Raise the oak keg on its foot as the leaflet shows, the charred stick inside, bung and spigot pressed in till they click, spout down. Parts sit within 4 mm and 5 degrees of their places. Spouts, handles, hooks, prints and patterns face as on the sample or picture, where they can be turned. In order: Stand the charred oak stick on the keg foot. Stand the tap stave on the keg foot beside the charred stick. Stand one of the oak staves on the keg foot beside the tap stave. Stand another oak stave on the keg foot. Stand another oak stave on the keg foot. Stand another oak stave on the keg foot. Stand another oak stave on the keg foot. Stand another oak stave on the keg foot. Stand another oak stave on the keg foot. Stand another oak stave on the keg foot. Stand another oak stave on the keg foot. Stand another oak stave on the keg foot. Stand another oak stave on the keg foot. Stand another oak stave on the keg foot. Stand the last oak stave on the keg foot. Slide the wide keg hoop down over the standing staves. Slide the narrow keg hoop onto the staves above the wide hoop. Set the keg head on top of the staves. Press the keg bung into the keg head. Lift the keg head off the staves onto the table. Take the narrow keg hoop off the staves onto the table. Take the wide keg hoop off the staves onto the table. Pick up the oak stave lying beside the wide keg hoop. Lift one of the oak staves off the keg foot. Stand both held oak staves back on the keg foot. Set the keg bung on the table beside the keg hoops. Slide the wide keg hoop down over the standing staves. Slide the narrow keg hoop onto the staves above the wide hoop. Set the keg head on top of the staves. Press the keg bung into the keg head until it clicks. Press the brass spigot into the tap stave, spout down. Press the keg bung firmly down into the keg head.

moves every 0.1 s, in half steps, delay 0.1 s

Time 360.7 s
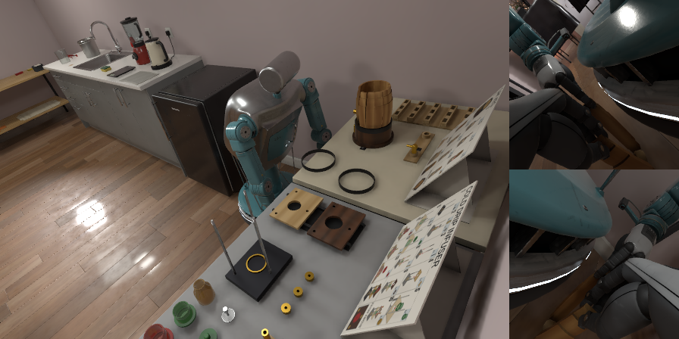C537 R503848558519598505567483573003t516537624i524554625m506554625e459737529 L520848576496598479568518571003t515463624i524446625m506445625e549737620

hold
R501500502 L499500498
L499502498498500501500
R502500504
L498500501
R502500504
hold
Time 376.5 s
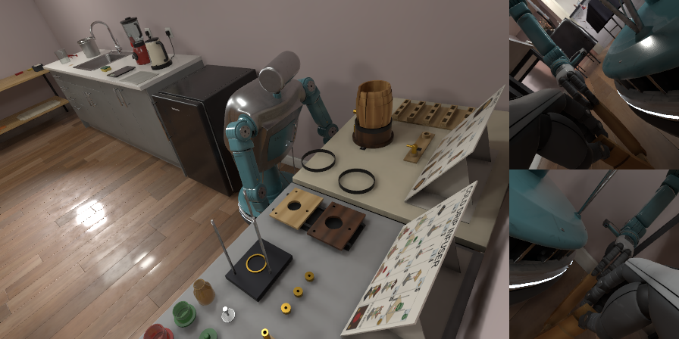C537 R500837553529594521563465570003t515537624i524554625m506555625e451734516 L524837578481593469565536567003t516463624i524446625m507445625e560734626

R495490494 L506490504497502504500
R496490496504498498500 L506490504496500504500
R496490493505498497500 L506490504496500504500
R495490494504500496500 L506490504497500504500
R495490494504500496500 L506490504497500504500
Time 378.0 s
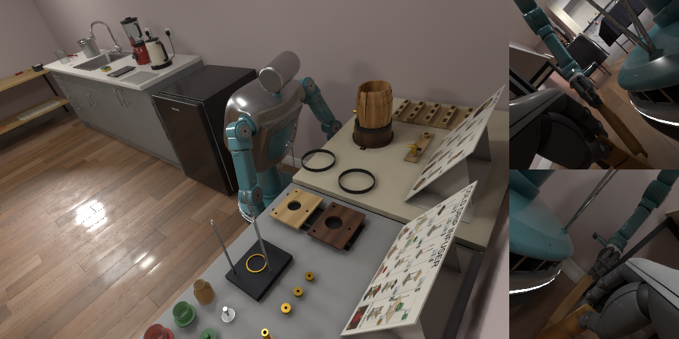C537 R497829548536588531558453566003t515537624i524554625m506555625e447732510 L528830581471588462561547564003t516463624i524446625m507445625e566731630

R496490496504500498500 L504490504497500504500
R497490495504500498500 L506490504497500504500
R497490495504500498500 L505490502496502504500
R497490495504500498500 L504490503
R496492496505500497500 L504490503497500504500
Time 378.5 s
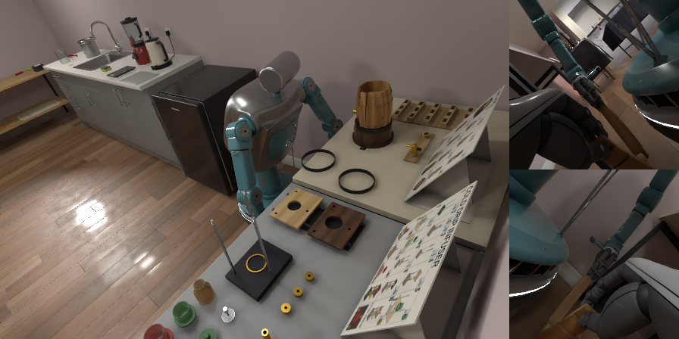C537 R496827547537587533558451565003t515537624i524554625m506555625e445730508 L529827582468586460560551562003t516463624i524446625m507445625e567730631

R496492496504500496500 L504490504497500504500
R496490497 L506490504497500504500
R498490496504500498500 L505492502497500504500
R497492495504500498500 L504492503497500504500i492530480m497528480
R498494496504500498500 L502494504
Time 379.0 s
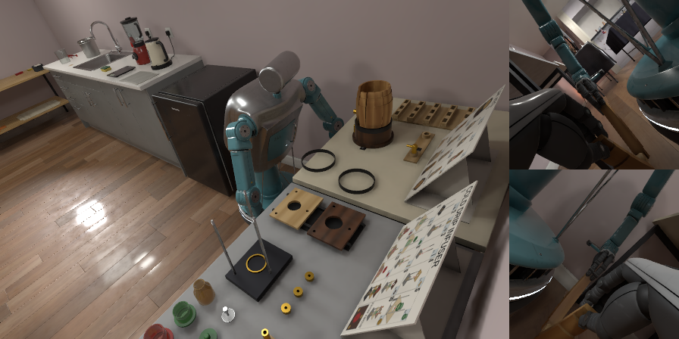C537 R495825546539585536556447563003t515537624i524554625m506555625e444730507 L531825582466584458558554561003t516463624i524446625m507445625e569730632

R499494498 L501494502499500503500
hold
hold
L501500502
hold
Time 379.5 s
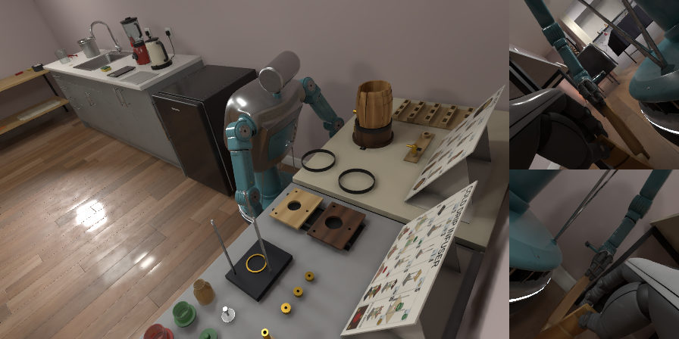C537 R495824546539584537556446563003t515537624i524554625m506555625e444729506 L531824583465584458558555561003t516463624i524446625m506445625e569729632

hold
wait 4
R500498500 L499498498
R500496500501500497500
L500496500
R500498500 L500496500498500501500
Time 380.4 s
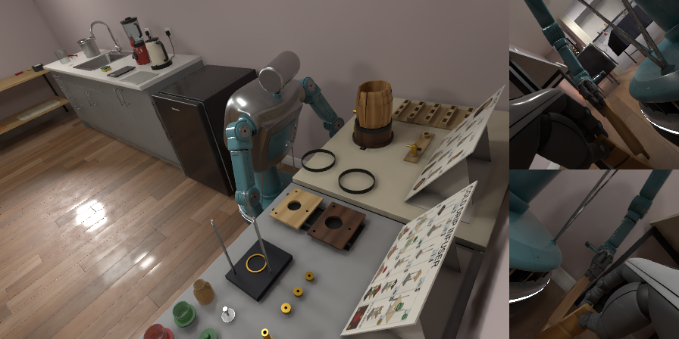C537 R495823546540584537556446563003t515537624i524554625m506555625e444729506 L531824583465584458558555561003t516463624i524446625m506445625e570729633

R500496500 L502496499
R500496500 L500496500
R500496500 L500496500
R500496500502500499500 L499496498
R500496500 L499496498498500501500
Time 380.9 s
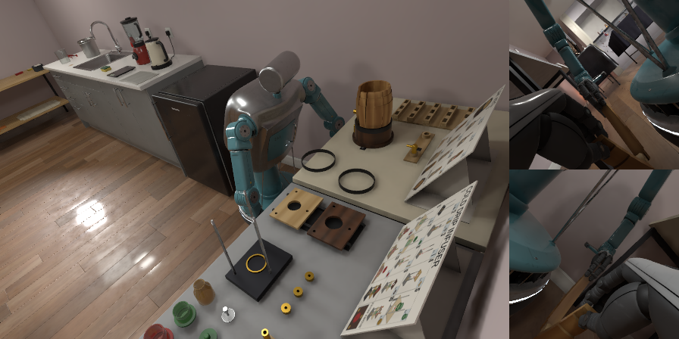C537 R495823546540584537556446563003t515537624i524554625m506555625e443729505 L531823583465583458558555560003t516463624i524446625m506445625e570728633

R501496502 L499496498
R501496502e505496493 L500496500
R502496499 L500496500
R502496499 L500496500
R500498500502500499500
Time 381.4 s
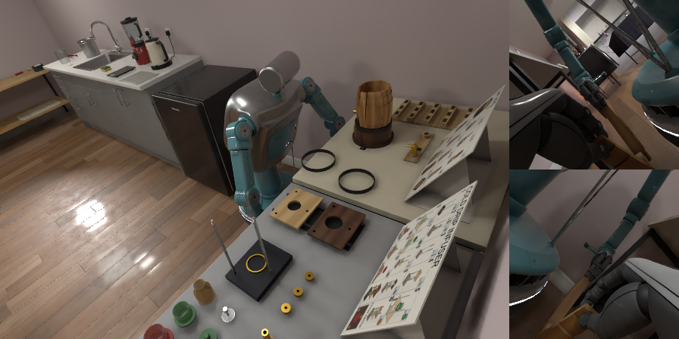C537 R495822546540584537556445562003t515537624i524554625m506555625e444728504 L531822582464583457558556560003t516463624i524446625m506445625e571728634

R501498502 L500498500498500501500
R501498502
hold
hold
hold
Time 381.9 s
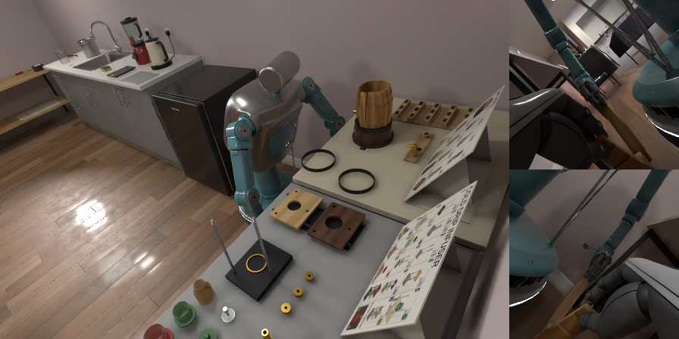C537 R495821546541583538556445562003t515537624i524554625m506555625e444728504 L531821582464583457557556560003t516463624i524446625m506445625e571728634

hold
L499498498
R500498500
R500496500 L500496500
R499492498 L500492500
R497490499 L500490500
R497486499 L497486499
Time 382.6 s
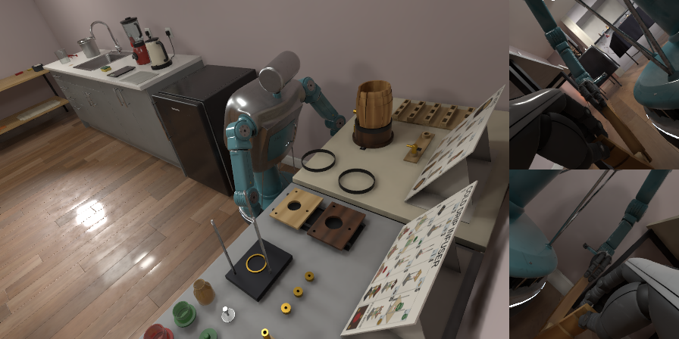C537 R495820546541583538556445562003t515537624i524554625m506555625e443727502 L530820582464583457557556560003t516463624i524446625m506445625e572727635

R497484499499500498500 L497484499e520488504
R497482499 L497482499e520486504
R497480499 L497480499
R497480499 L498480501
R497480499 L497480499
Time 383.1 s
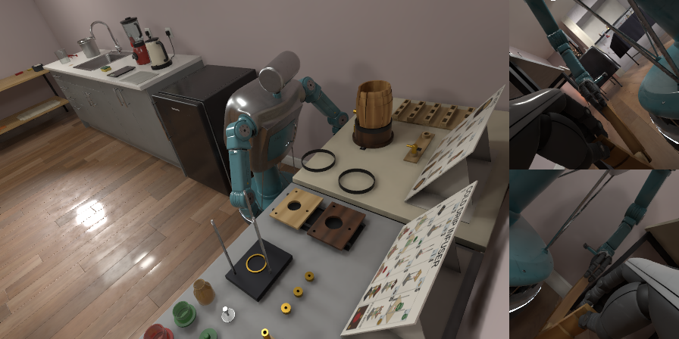C537 R494815546541583537555445562003t515537624i524554625m506555625e439724498 L530815582464583457557556560003t516463624i524446625m506445625e577724637

R497480499 L497480499
R497480499499498498500 L497480499497500499500
R497480499 L497480499
R497480499 L497480499
R497480499 L497480499
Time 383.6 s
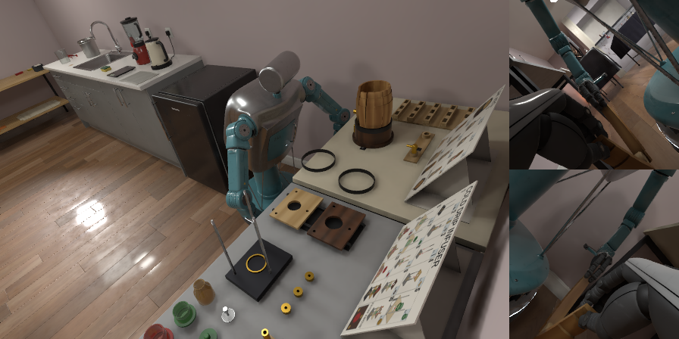C537 R494810545541583537554445563003t515537624i524554625m506555625e435720494 L529810582465583456558556559003t516463624i524446625m506445625e580721640

R497480499 L497480499
R496480500 L497480499
R496480500 L497482499
R497480499499500498500 L496482500499500498500
R497480499 L497480499
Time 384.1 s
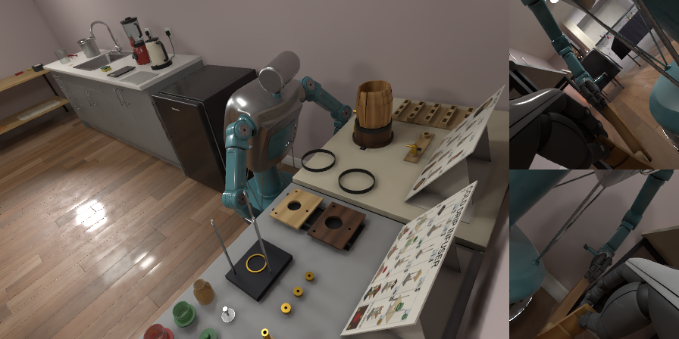C537 R493805545541583537554445563003t515537624i524554625m506555625e432717491 L528805581465583456558556559003t516463624i524446625m506445625e583718643

R497480499 L498480501
R497480499 L497480499
R497480499 L497480499
R497480499499500498500 L497480499
R497482499 L497480499497500499500
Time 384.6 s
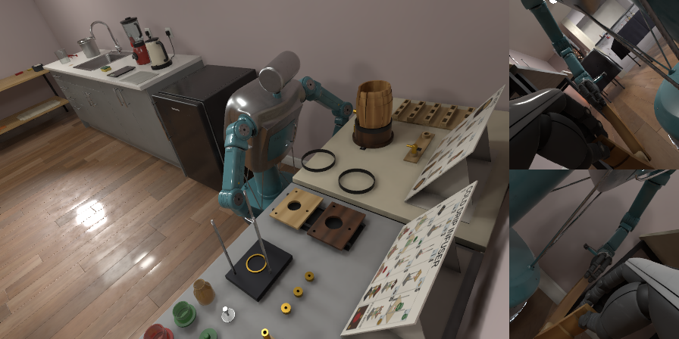C537 R492799545542583536554445564003t515537624i524554625m506555625e429713489 L527799581466583456558556559003t516463624i524446625m506445625e585715646

R497484499 L497482499
R498486501 L497486499
R498488501 L499490498
R499492498 L500492500
R499496498
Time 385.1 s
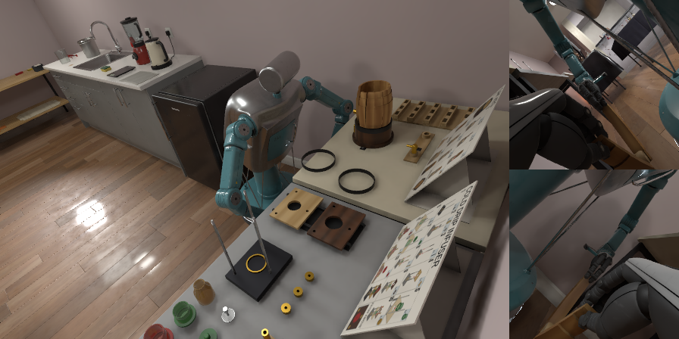C537 R492796545542583536554445564003t515537624i524554625m506555625e427711488 L527796581466583455559556558003t516463624i524446625m506445625e586713648

R500498500 L498498501
hold
Ri491467478
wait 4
R502498499 L502498499501502502500
R504496498501500502500 L503496496
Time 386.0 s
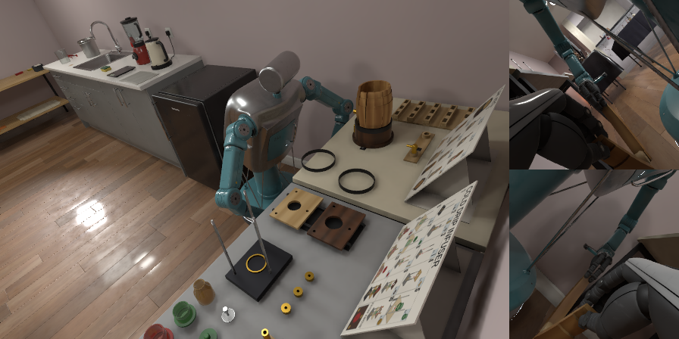C537 R492796545542583536554445564003t515537624i524554625m506555625e427711487 L527796581465583455559556558003t516463624i524446625m506445625e586713647

R504494496504500503500 L504494496504500503500
R504492496504500503500 L504492496
R504492496504500503500 L506492495504500504500
R504492496504500504500 L504492496
R503494496 L504494496502500504500
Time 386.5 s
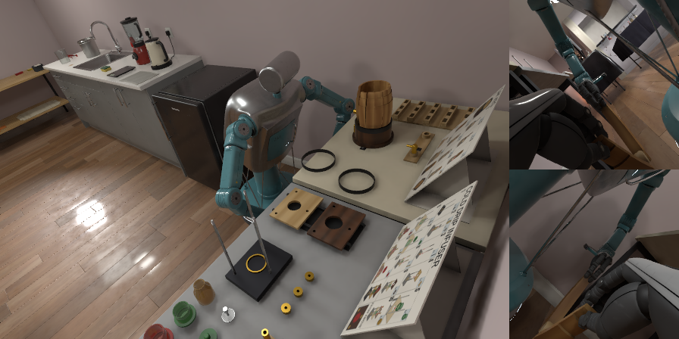C537 R493794544540583539555445562003t515537624i524554625m506555625e428709486 L528794580463583458557556560003t516463624i524446625m506445625e588711646

R503494496 L503496496
R501496497501500502500 L501496497501500502500
hold
R500500500
hold
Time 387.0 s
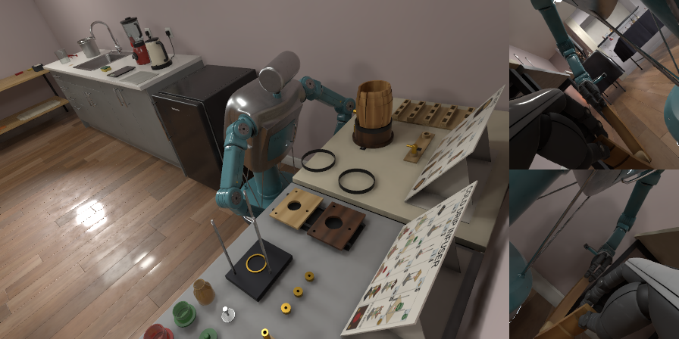C537 R493793543539583539556445562003t515537624i524554625m506555625e429709485 L528793580462583459557556560003t516463624i524446625m506445625e589711646

hold
hold
R500494500 L502496499
R502482499e489486510 L502482499e490484512
R502466499499500498500e483472520 L502466499e481470521
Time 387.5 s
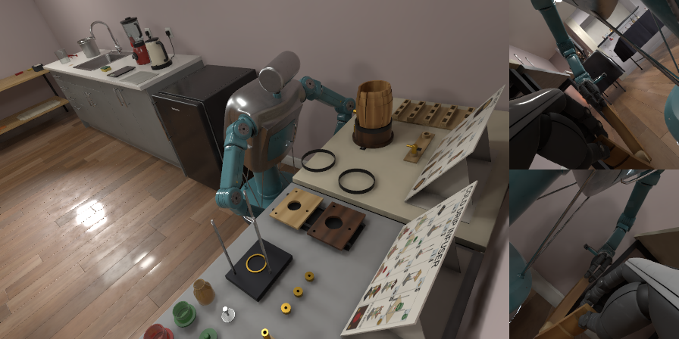C537 R493791543539583540556445562003t515537624i524554625m506555625e428708485 L529792579462583459557556560003t516463624i524446625m506445625e588709647

R500452500e479460521 L500452500499500498500e480458523
R500444500e478454515 L500446500e485454523
R502450499e483456515 L502450499e485456519
R500456500e487460515 L500454500e485458514
R500460500e490462516 L498460501e485462510
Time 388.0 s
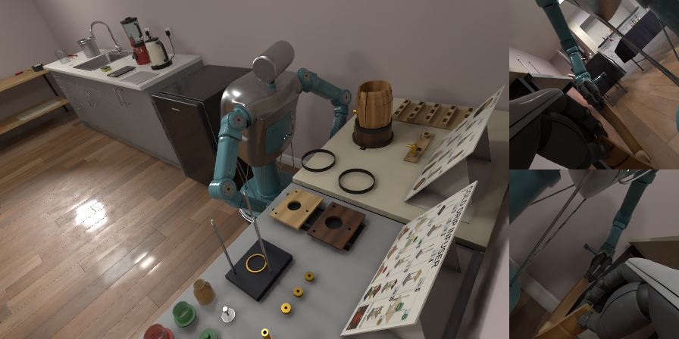C537 R494778543539583539556445562003t515537624i524554625m506555625e423696490 L529778579463583458557556560003t516463624i524446625m506445625e584698652

R500460500e490462516 L500460500e484462508
R500460500e491462518 L498460501e483462511
R498462501e489464519 L498462501e480464510
R499470503e494472523 L499472503501500502500e477470507
R497486504503500501500e495486521 L498486501e480484505
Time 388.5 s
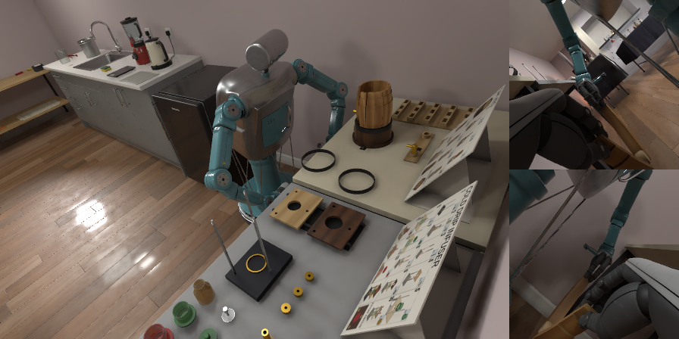C537 R493768543539583539556445562003t515537624i524554625m506555625e421687495 L529769579463583458557556560003t516463624i524446625m506445625e579688654

R498498501
hold
hold
hold
hold
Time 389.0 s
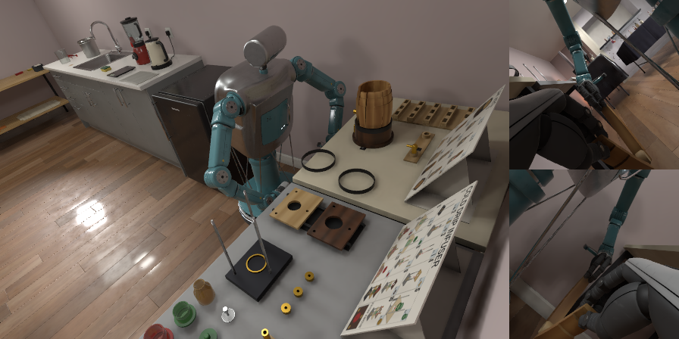C537 R493768543539583540556444561003t515537624i524554625m506555625e421687496 L528768580462583459557556560003t516463624i524446625m506445625e578688654

R500500500498502501500
R500498500 L503496501501498502500
R499494498 L502492499
R499488498503500501500 L499490498501500502500
R498482496504500503500 L498482496502500504500
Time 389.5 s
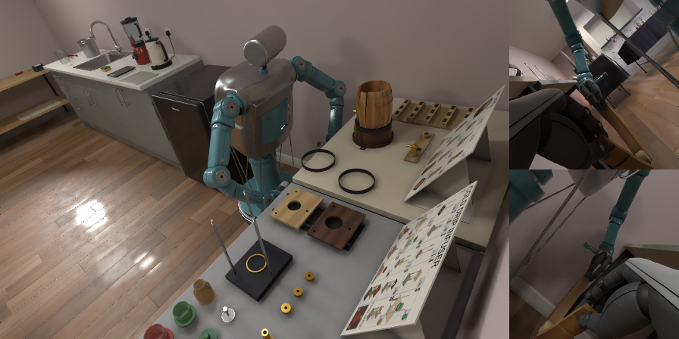C537 R493767543538583539557445561003t515537624i524554625m506555625e420686496 L529767579462583459556556561003t516463624i524446625m506445625e578687655

R499476494504500504500 L500474496504500504500
R500468491504500504500 L501468493505500506500
R500464491505500506500 L500466491505500506500
R500464491507500505500 L497464490505500506500
R498462492507500505500 L497462490505500506500
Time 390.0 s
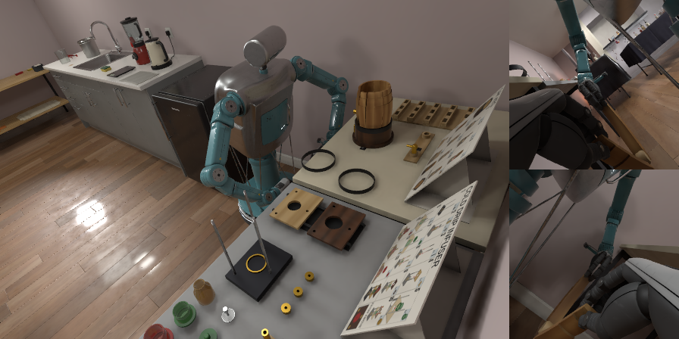C537 R493759541534583543560445558003t515537624i524554625m506555625e418680492 L528759578458583463553556564003t516463624i524446625m506445625e582683655

R498462492507500505500 L500462491505500506500
R500464491507500505500 L500464491505500506500
R501468493507500505500 L498468492505500506500
R499474494504500504500 L499472494505500506500
R498480496504498503500 L500480496
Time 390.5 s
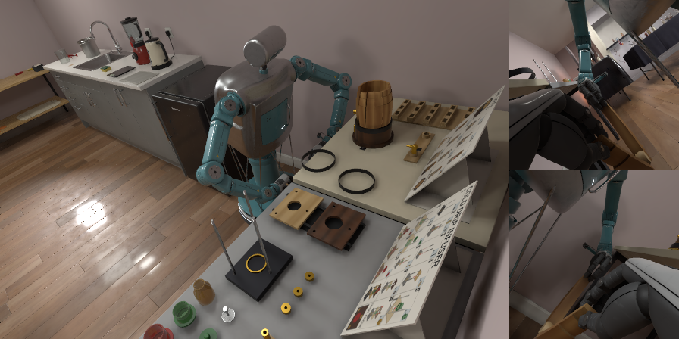C537 R492750539530583548563445555003t515537624i524554625m506555625e417674488 L528750576453582467550555567003t516463624i524446625m506445625e586677654

R500486496 L498486496502500504500
R501494497501500502500
R500498500
L500500500
hold
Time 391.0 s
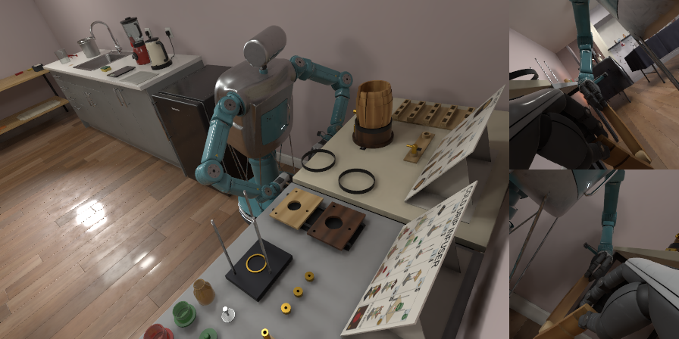C537 R492748539529583548563445555003t515537624i524554625m506555625e417673487 L528748575452582468549555567003t516463624i524446625m506445625e587676653

hold
R500496500 L500496500
R502486499e496488506 L502484499e496486502
R502470499e492476511 L502470499499500498500e491470504
R500456500499500498500e489464514 L500458500e487460506
R498450501e488458512 L500450500e490454507
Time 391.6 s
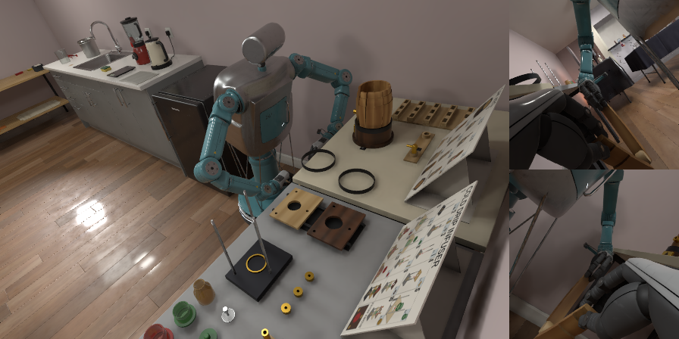C537 R492742539529583548563445555003t515537624i524554625m506555625e415668489 L528742575453582468550555567003t516463624i524446625m506445625e586671654

R502448499e490456512 L500446500e493452508
R500452500e492460511 L500452500e490456507
R500456500e495462512 L500458500e489460505
R500460500e495462512 L500460500e490460503
R500464500e497464513 L500462500e490460503
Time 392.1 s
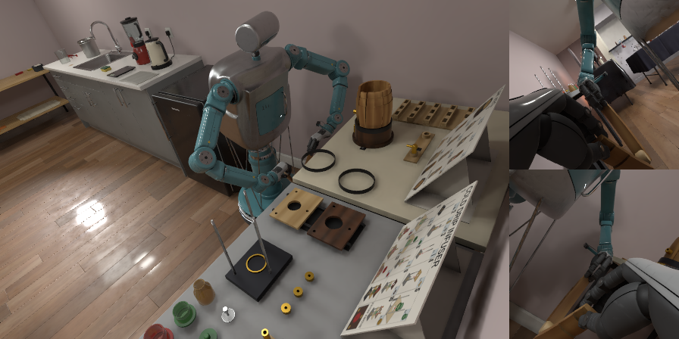C537 R492730539530583548563445555003t515537624i524554625m506555625e413657492 L528730575453582468550555567003t516463624i524446625m506445625e584659656

R500460500e496462511 L500460500e488460504
R500458500e495462512 L500458500e488460504
R500460500e495462512 L498458501e488460504
R498460501e497464513 L498460501e488460504
R500460500e495462513 L500460500e488460504
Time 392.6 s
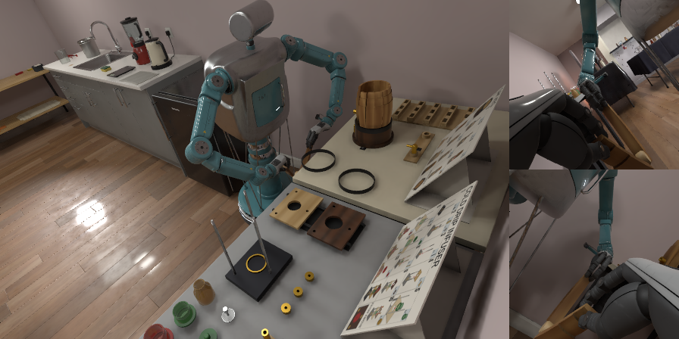C537 R492719539530583548563445555003t515537624i524554625m506555625e412647495 L528719575453582468550555567003t516463624i524446625m506445625e581648657

R501464502e498468514 L500466500e487464502
R500478500e501478515 L500478500e485474501
R500492500501500502500e501492511 L500490500501500502500e489490501
L500498500
hold
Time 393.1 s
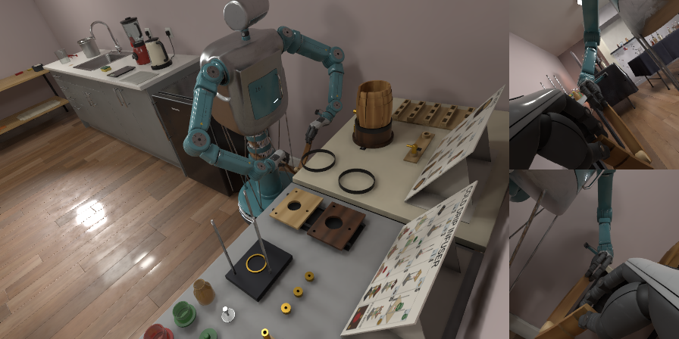C537 R492714539529583549563446555003t515537624i524554625m506555625e412642498 L528714575452582468549555568003t516463624i524446625m506445625e578643657

hold
hold
hold
R499498498502500499500
L502500499500502500500
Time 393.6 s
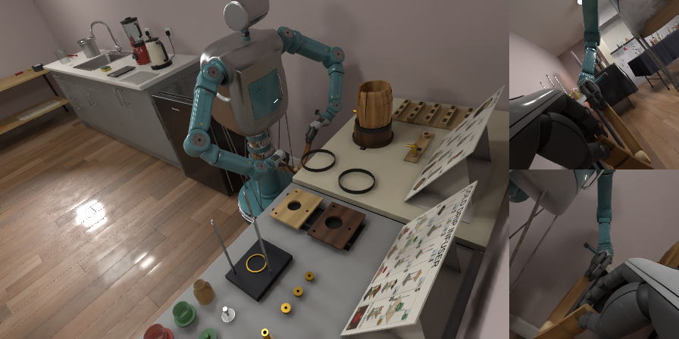C537 R492714539529582549563445555003t515537624i524554625m506555625e412642498 L528714575452582468549555568003t516463624i524446625m506445625e578643657

R499496498501500497500 L502496499
R501492497 L499492498
R502484495500498500500 L499484498
R502476495 L498478496500498500500
R503470492 L501470493
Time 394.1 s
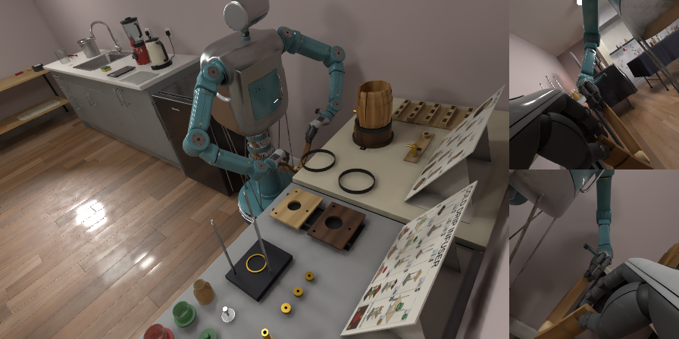C537 R492710538529582549562445555003t515537624i524554625m506555625e412641497 L528711574453582468549555568003t516463624i524446625m506445625e579641657

R504464489503498501500 L500464491498498501500
R503460487 L500460491
R503458487500496500500 L500458491500496500500
R503456487500496500500 L500456491501496502500
R505456487 L500456491
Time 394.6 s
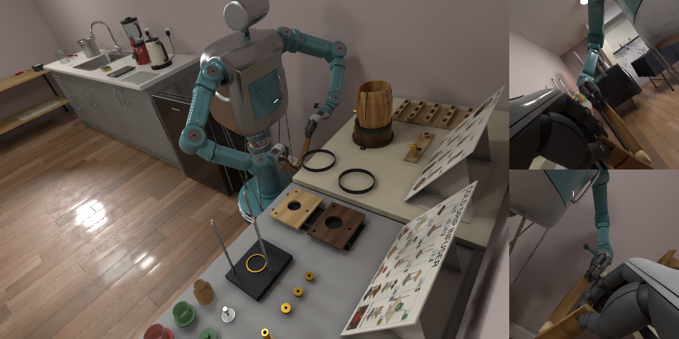C537 R493701535527582550561445557003t515537624i524554625m506555625e410634494 L528701572453582467548555569003t516463624i524446625m506445625e582636659

R505456487502498499500 L500456491501498502500
R503456487502496499500 L500456491
R503456487 L500458491500496500500
R505458487501498502500 L499456489
R506458486 L501456488
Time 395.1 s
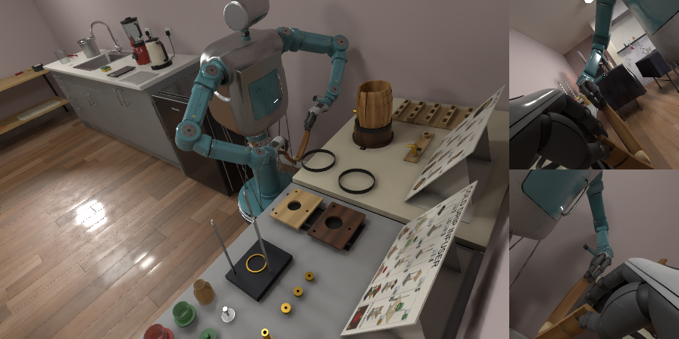C537 R494689531526582551560445558003t515537624i524554625m506555625e409628492 L528689570454582466546555570003t516463624i524446625m506445625e585629659

R506458486502496499500 L503458487501498502500
R508458485 L503458487501496502500
R509458482500498500500 L505458487
R509458482500498500500 L506460486498498501500
R509460482500496500500 L506460486498498501500
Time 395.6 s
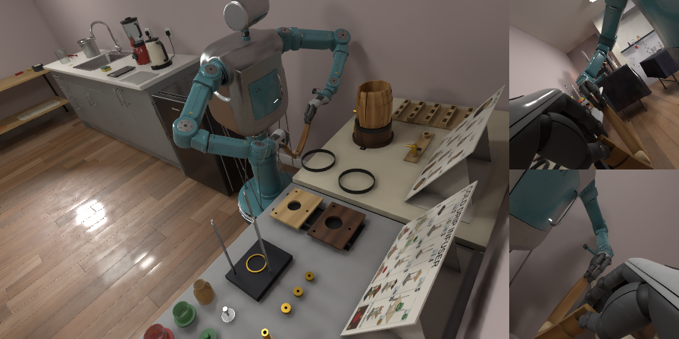C537 R496678527525582552559445559003t515537624i524554625m506555625e408624491 L529678566454582465544555571003t516463624i524446625m506445625e587622658

R509460482 L505460487500496500500
R509460482500498500500 L504458485
R509460482500498500500 L505458484500498500500
R510460479 L505460484500498500500
R511460481502498499500 L505460484
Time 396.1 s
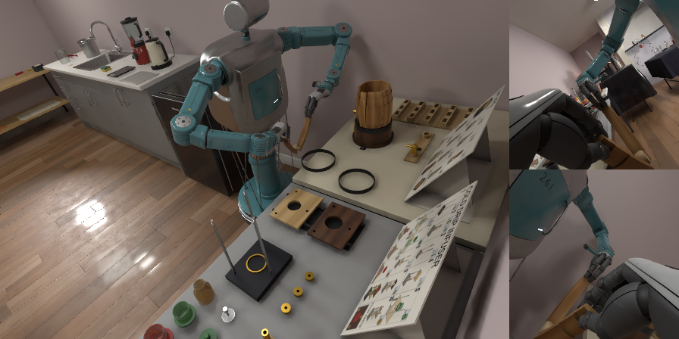C537 R498667522523582552558445560003t515537624i524554625m506555625e410620489 L530667562455582464542555572003t516463624i524446625m506445625e589614656

R509460482502496499500 L505460487498498501500
R509460482500496500500 L505460487498496501500
R508464485 L505464487
R507470488500498500500 L504470489500498500500
R506476490 L505476491
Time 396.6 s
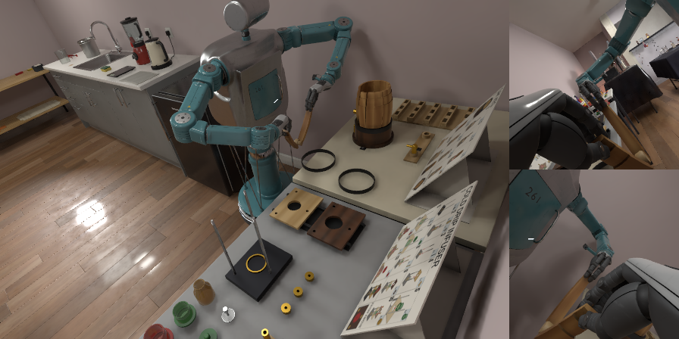C537 R500658518522582553556445562003t515537624i524554625m506555625e412617488 L531658559456582463540555573003t516463624i524446625m506445625e590607654

R504484494 L504484494
R503490496 L501490497
L499496498
hold
hold
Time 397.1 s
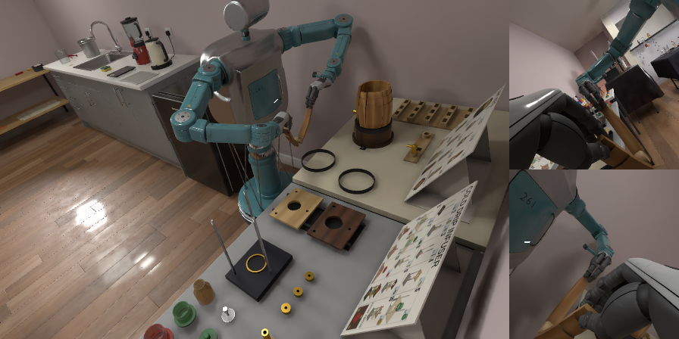C537 R501655517522582553556445562003t515537624i524554625m506555625e412616488 L532655558456582463540555573003t516463624i524446625m506445625e590605653

hold
L500500500500498500500
R502500499 L502500499
R503500496500498500500 L503498496
R504500496 L504498494
R508500489 L505500491
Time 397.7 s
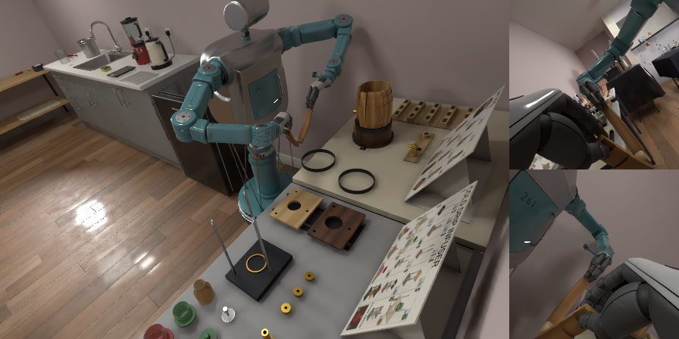C537 R502655516521582553555445562003t515537624i524554625m506555625e413616487 L532655557456582463540555574003t516463624i524446625m506445625e590605653

R511500486 L507500488499498498500
R516500479499498498500 L512500483
R519498475499496498500 L513498478499496498500
R522498471499496498500e530494494 L516498474497496499500
R521500470499496498500e533496495 L516498474497496499500
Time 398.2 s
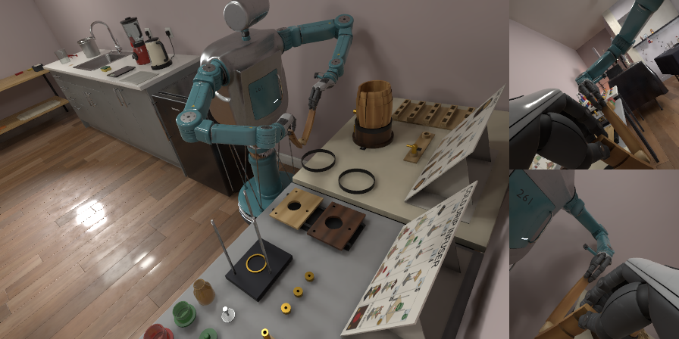C537 R506655509521582553553444564003t515537624i524554625m506555625e419616486 L536655551458582461538555574003t516463624i524446625m506445625e591605650

R521500470 L518500473499496498500
R521500470497498499500 L516500474499496498500
R521500470496496497500 L515500472499496498500
R522498471 L516500474497496499500
R523500471499498498500 L516498474496496497500
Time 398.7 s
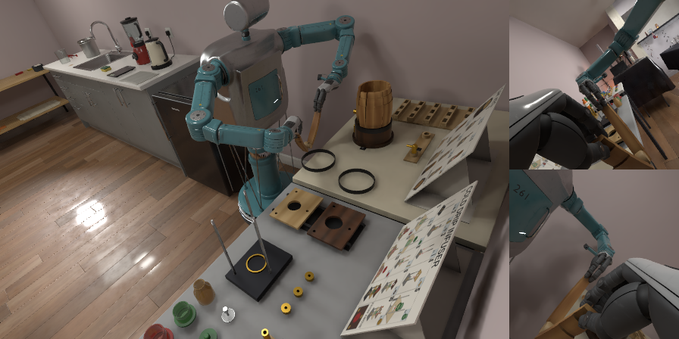C537 R511655502521582553550445566003t515537624i524554625m506555625e429617486 L540655545460582459537555575003t516463624i524446625m506445625e591606645

R522500469499496498500 L516500474
R521500470499496498500 L515498472499496498500
R521500470498498496500 L515500472499496498500
R522498471498498496500 L516498474498496496500
R521498474497496499500i491466477 L513498478
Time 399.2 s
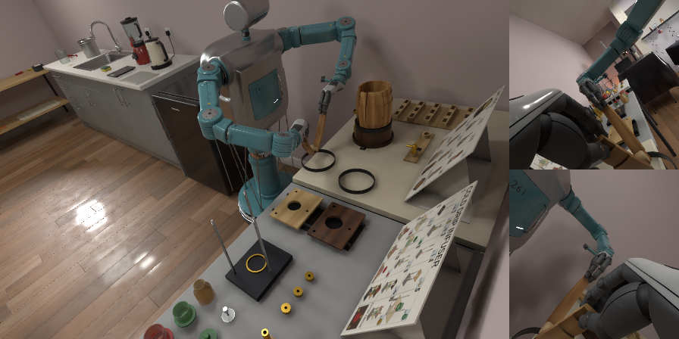C537 R517655494521582553547444568003t515537624i524554625m506555625e440618486 L544655537464582457536555575003t516463624i524446625m506445625e591606640

R518500478 L513500480499498498500
R513502482499498498500 L510500484
R509500487 L505500488498498501500
R505498493 L505500493
R503500496
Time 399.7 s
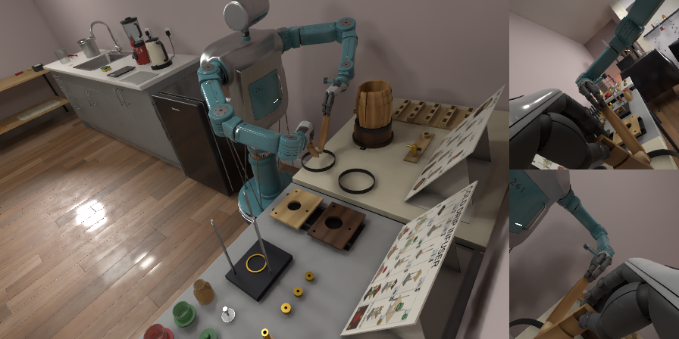C537 R520655490521583553546444569003t515537624i524554625m506555625e448618488 L546655534465582456535556575003t516463624i524446625m506445625e590606637

hold
R500500500
hold
hold
hold
L499500498501500497500
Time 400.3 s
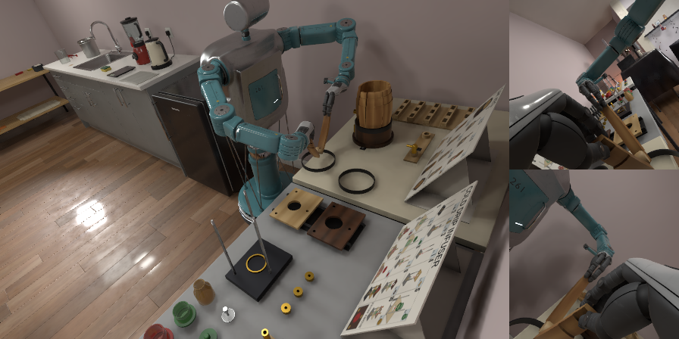C537 R520655490521583552546444570003t515537624i524554625m506555625e448618488 L547655534465582455535556575003t516463624i524446625m506445625e590607637

R501500502498500501500
L496500497501500497500
R500502504496500500500 L495502498503500496500
R499502507493500499500 L494502496504500494500
R498502510493500499500 L491502495503500492500
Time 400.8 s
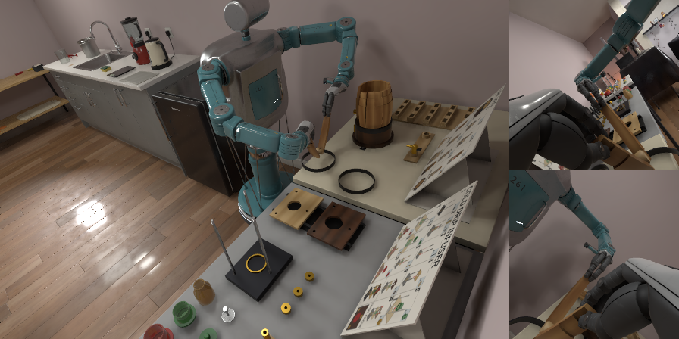C537 R521655490521584550546446571003t515537624i524554625m506555625e447617487 L546656533467584457537553576003t516463624i524446625m506445625e590604635

R498504510491500500500 L491502495503500492500
R501504511490498498500 L491504495503500492500
R500504509490500498500 L490504494505500491500
R499504512491500500500 L490504494505500491500
R499504512491500500500 L489504492505500491500
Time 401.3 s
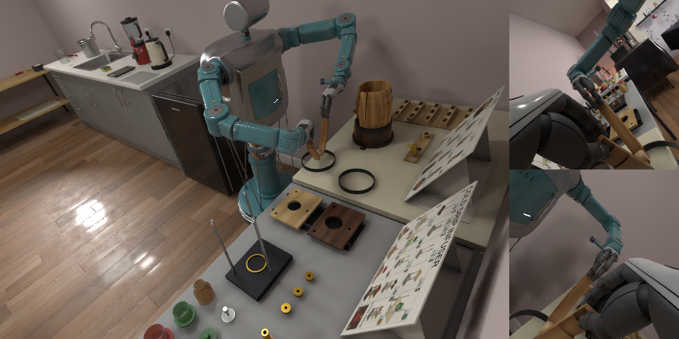C537 R520657493521588543545452576003t515537624i524554625m506555625e442616486 L544657532474588460541548578003t516463624i524446625m506445625e589598630

R503504510492500502500 L492504493505500493500
R505504511492500502500 L494504492506500495500
R505504511493500504500 L493504490506500495500
R505504511493500504500 L493504490508500494500
R505504511493500504500 L493504490509500496500
